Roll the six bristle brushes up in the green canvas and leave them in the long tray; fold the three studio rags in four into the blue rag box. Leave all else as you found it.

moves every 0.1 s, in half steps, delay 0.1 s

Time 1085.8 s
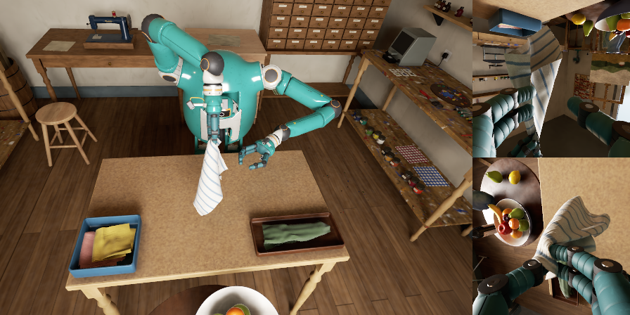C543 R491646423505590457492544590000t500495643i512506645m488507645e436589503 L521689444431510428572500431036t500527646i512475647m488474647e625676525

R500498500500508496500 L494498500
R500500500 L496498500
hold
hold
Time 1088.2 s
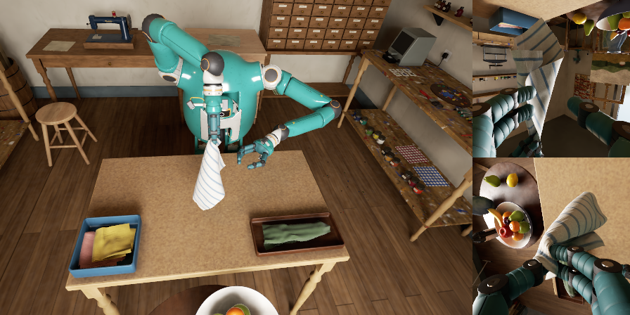C543 R491646423505590457496544590000t500495643i512506645m488507645e437589503 L520689443431510428572499431036t500527646i512475647m488474647e624676524

hold
hold
hold
hold
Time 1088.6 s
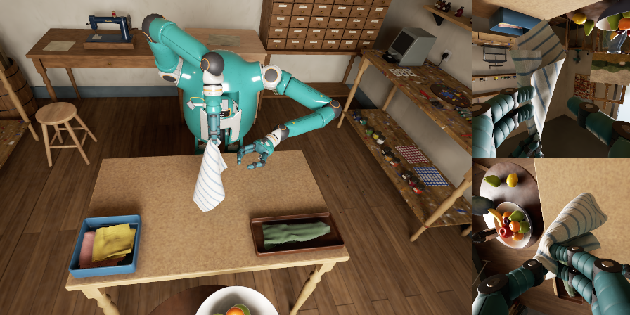C543 R491646423505590457496544590000t500495643i512506645m488507645e437589503 L520689443431510428572499431036t500527646i512475647m488474647e624676524

hold
hold
hold
hold
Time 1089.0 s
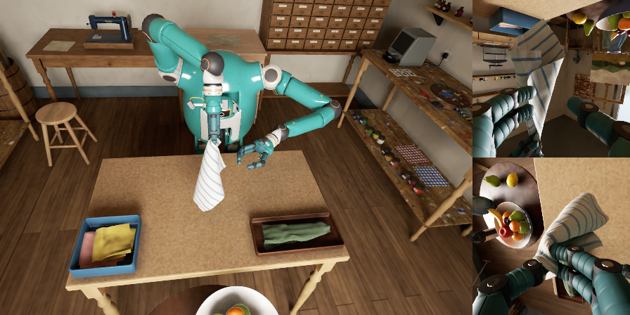C543 R491646423505590457496544590000t500495643i512506645m488507645e437589503 L520689444431510428572499431036t500527646i512475647m488474647e624676524

hold
L496498500502500500500t500499500m500501500
L490494499504502498500
L484490499504502494500
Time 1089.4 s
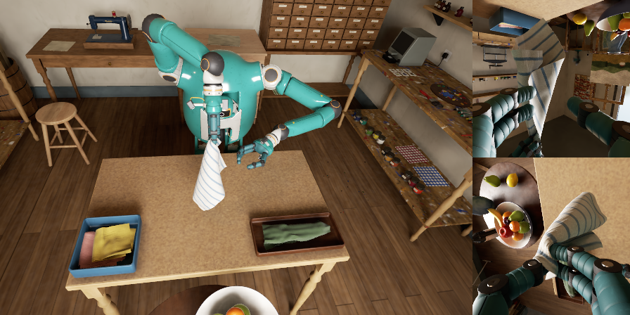C543 R491646423505590457496544590000t500495643i512506645m488507645e437589503 L519688443431512428572500431035t500526646i512475647m488475646e624674523

L482490499506504494500t500499500
L480490501506504494500
L480490501506504494500
L478488499506504494500
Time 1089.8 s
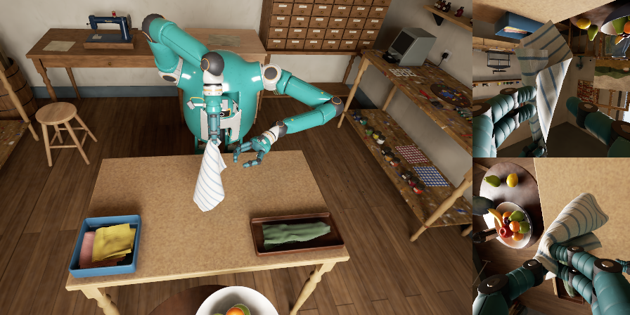C543 R491646423505590457496544590000t500495643i512506645m488507645e437589503 L515687444430517431570500429034t500526646i512475647m488475646e623668519

L478488499506504494500t500499500
L478490499504504494500t500499500i500501500m500501500
L478492499504504496500t500500499
L480494499t500501500
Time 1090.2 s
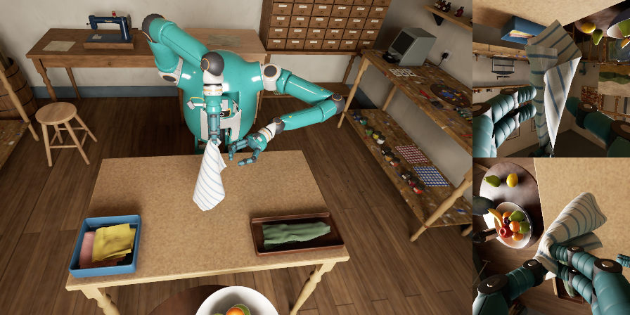C543 R491646423505590457496544590000t500495643i512506645m488507645e437589503 L511684443429522433568499427033t500525646i512475646m488475646e621661514

L480496499502502498500t500501500
L482498497t500500501
L482500493
L483504491t500499500
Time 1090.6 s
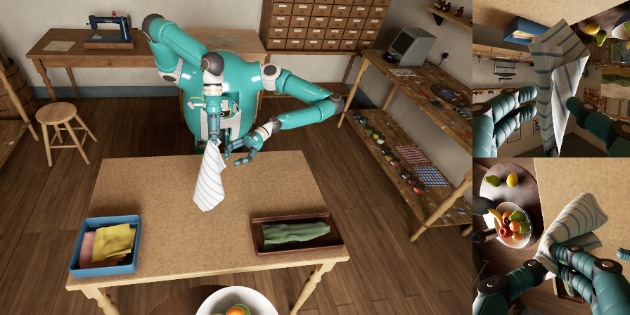C543 R491646423505590457496544590000t500495643i512506645m488507645e437589503 L507684443428524434568500426033t500526646i512476646m488476646e618660510

L483504487t500499499
L485506485i500501500m500501500
L485506483
L485506483
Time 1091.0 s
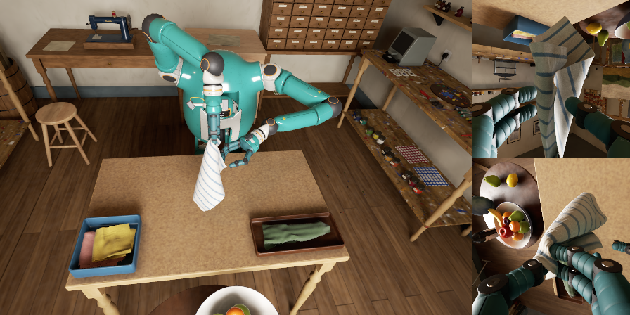C543 R491646423505590457496544590000t500495643i512506645m488507645e437589503 L503685440428524434567500426031t500524645i512476646m488476646e615661506

L485504483
L487506485
L491506485
L493504488t500497500i500503500m500502500
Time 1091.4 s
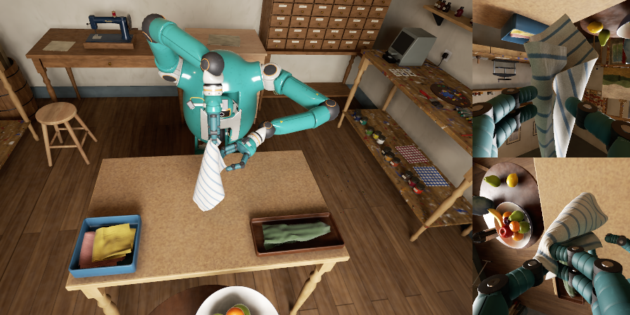C543 R491646423505590457496544590000t500495643i512506645m488507645e437589503 L500686437428524435567500426031t500524645i512477646m488477646e612663503

L493502492t500501500i500499500m500499500
Lt500497500i500502500m500502500
Lt500501500i500499500m500499500
hold
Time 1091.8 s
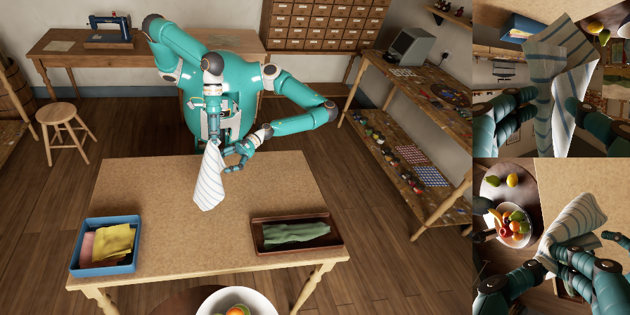C543 R491646423505590457496544590000t500495643i512506645m488507645e437589503 L499687435428524434567500426028t500523645i512478646m488478646e610663501

Lm500499500
Lt500498500i500503500m500503500
Lt500496499i500504499m500504499
Lt500498500i500503500m500503500
Lt500495499i500504499m500504499
Lt500490497i500508498m500508498
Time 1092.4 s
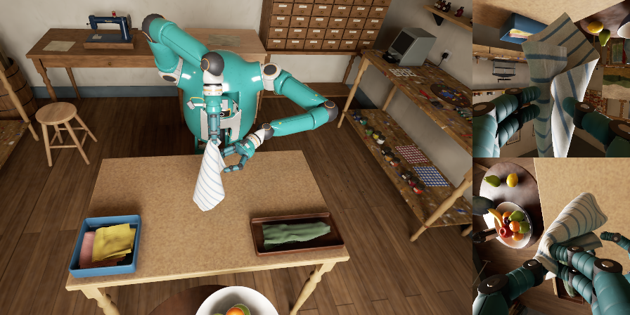C543 R491646423505590457496544590000t500495643i512506645m488507645e437589503 L499687435428524434567500426024t500521645i512480646m488480646e610663501

Lt500501500i500500501m500499500
Lt500495499i500504499m500504499
Lt500503503i500499502m500499502
Lt500496500i500503499m500503500
Lt500491497i500508498m500508498
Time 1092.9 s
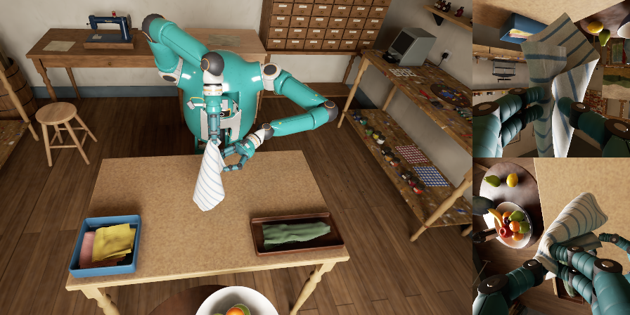C543 R491646423505590457496544590000t500495643i512506645m488507645e437589503 L499687435428524434567500426016t500516645i512484646m488484646e610663501

Lt500499500i500501500m500501500
Lt500496499i500504499m500504499
Lt500504502i500497501m500497501
Lt500497499i500502499m500502499
Lt500502501i500498501m500498501
Lt500496498i500503499m500503499
Lt500502501i500498501m500498501
Lt500495498i500504499m500504499
Lt500489496i500508497m500508497
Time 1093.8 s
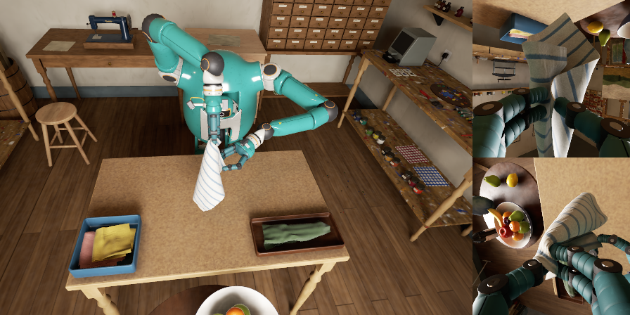C543 R491646423505590457496544590000t500495643i512506645m488507645e437589503 L499687435428524434567500426006t500511643i512488645m488488645e610663501

Lt500486494i500511496m500511496
Lt500504502i500498501m500497501
Lt500503502i500499501m500499501
Lt500499500i500502500m500502500
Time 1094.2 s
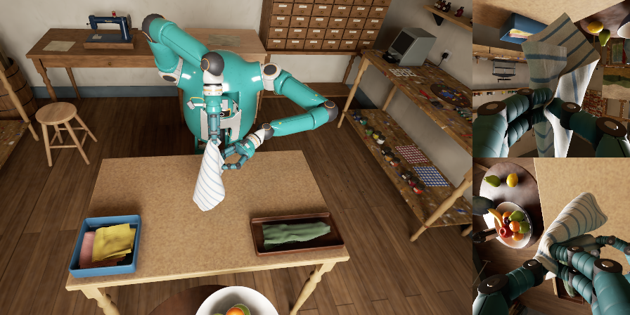C543 R491646423505590457496544590000t500495643i512506645m488507645e437589503 L499687435428524434567500426000t500505641i512493644m488492644e610663501

Lt500491496i500507497m500508497
Lt500487494i500510496m500510496
L500498500t500487494i500511496m500511496
Lt500487494i500511496
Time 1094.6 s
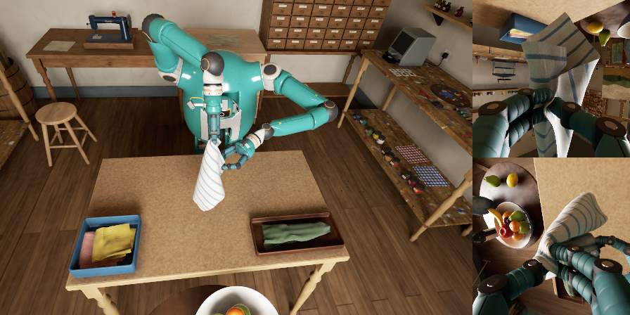C543 R491646423505590457496544590000t500495643i512506645m488507645e437589503 L499687435428524434567500426000t500505642i512494644m488493644e610663501

Lt500487493
Lt500486493i500511495m500512495
hold
hold
Lt500486492i500512495
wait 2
R498500500498490504500 L504500498502506500500
R496500500497480510500 L508500496502512498500
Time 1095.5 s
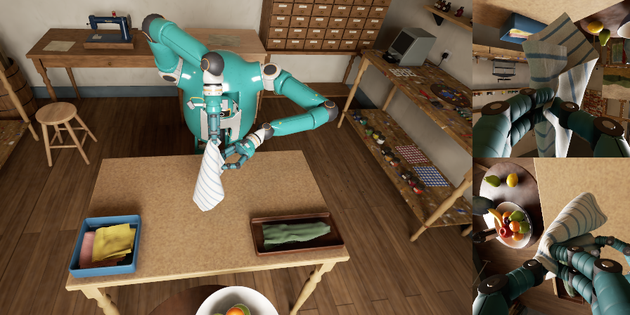C543 R491646423505590457496544590000t500495643i512506645m488507645e437589503 L499686435428524435567500426000t500504643i512495645m488494645e610663501

R494502500497476512500 L510498497502514498500
R494504502499476512500 L510498499502514500500
R494504502497476512500 L510498499500514500500
R494502500497476512500 L510500499500512498500
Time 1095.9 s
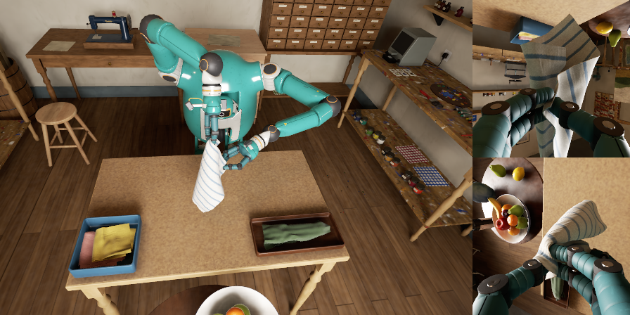C543 R490646423505590456474544586000t500495643i512506645m488507645e434589502 L501686435421525444558500419000t500504643i512495645m488494645e612657503

R494502502497476512500 L508498498502514498500
R492504502497476512500 L510498497502514498500
R492504502499474512500 L510498497502514498500
R492504500499474512500 L508498498500514498500
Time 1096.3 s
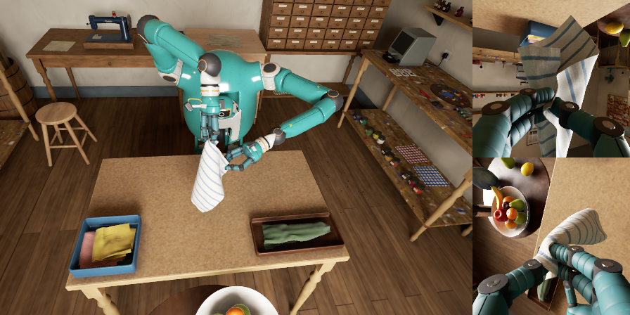C543 R489647423505589455457542580000t500495643i512506645m488507645e432590502 L503686434417527451551500414000t500504643i512495645m488494645e612652503

R494504500497476512500 L508498498500512498500
R494504502497476512500 L508498496502512496500m500512495
R492502502497474512500 L508496496502512496500
R492504502497474512500 L506496498500512496500
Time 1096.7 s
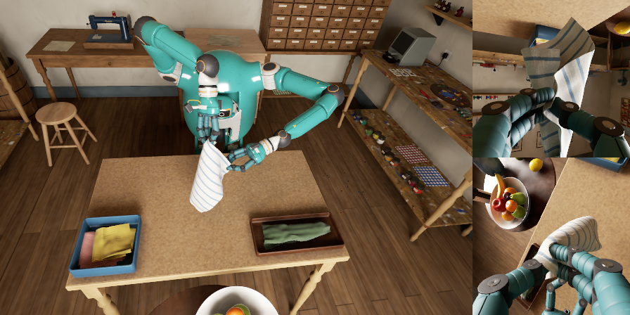C543 R487648423505589455439538569000t500495643i512506645m488507645e430591501 L505685434413529460542500409000t500504643i512495645m488494645e611645503

R492506502497474512500 L506498498500512494500t500485492
R492506502497472512500 L506496498500512492500
R492504502497472512500 L506496498503512490500
R490506501497472514500 L506496498503512490500i500512494m500513494
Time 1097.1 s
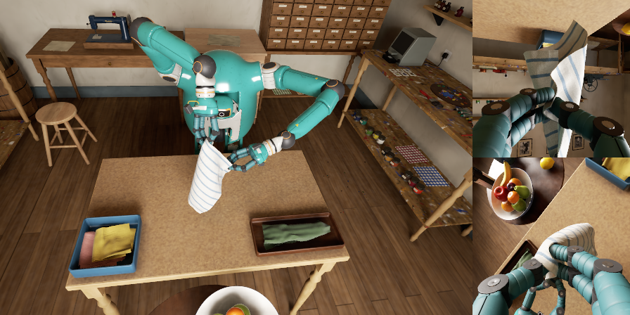C543 R485649424506589455423533554000t500495643i512506645m488507645e426591501 L507685434412534467534499406000t500504643i512495645m488494645e609639502

R490506501497472514500 L506494498501510488500
R492506502497472512500e490500501 L506494498501510488500
R490506503497472512500 L506492498499508488500
R490506503497472514500 L506494498499508486500
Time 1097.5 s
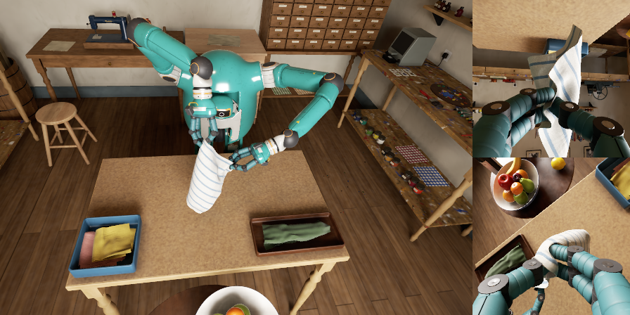C543 R483650424507589454410525536000t500495643i512506645m488507645e424592501 L508684434412541475527497404000t500504643i512495645m488494645e605631501

R490506501497470514500 L504494498499508486500
R490508501497470512500 L504492498499508484500
R490508503497470512500 L504492498499506484500
R490506503497470514500 L504492500499506484500
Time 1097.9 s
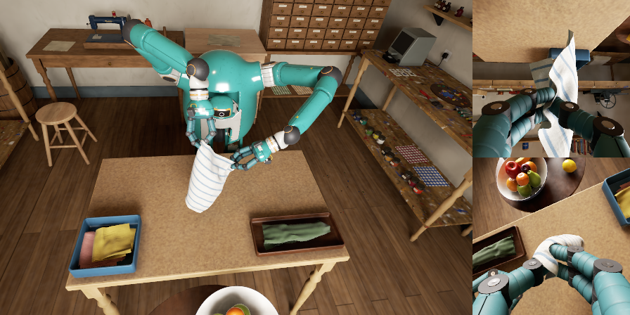C543 R481652424508588454402516515000t500495643i512506645m488507645e420593500 L510682433416551479521493402000t500504643i512495645m488494645e601624500

R490508503497472514500 L504492500499506484500
R492508502497474512500 L504492500499504484500
R494504502498484508500 L502496500499502490500
hold
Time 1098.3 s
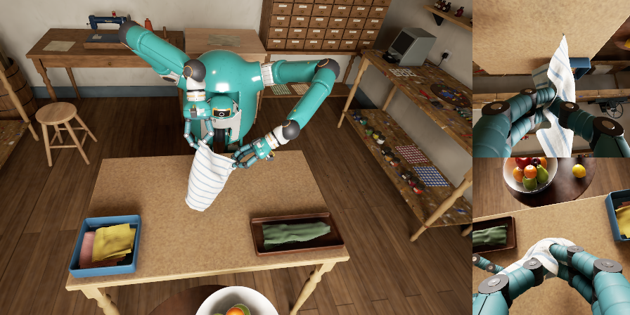C543 R479653425509588454400507495000t500495643i512506645m488507645e416595500 L511681433422560481516490402000t500504643i512495644m488494645e596617501

R500500500500498500500
hold
hold
hold
